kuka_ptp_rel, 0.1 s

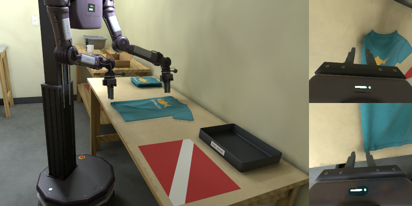R joints 2 -4 -86 74 54 -82 -10, 195 100 842, 13 -14 -98, 66 -72 20, 32. L joints 24 -5 50 62 9 -75 -13, 508 387 849, 22 -24 -95, 63 -70 32, 32. Torso joints 932. Base. Camera 754 -1163 1346, -20 91 -36, 97 24 9

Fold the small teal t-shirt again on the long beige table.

R: PTP_REL {A1 -0.53, A2 0.79, A3 0.80, A4 2.34, A5 -0.21, A6 -0.36, A7 -0.68}
L: PTP_REL {A1 -0.92, A2 0.53, A3 -2.81, A4 1.31, A5 1.63, A6 -0.97, A7 0.87}
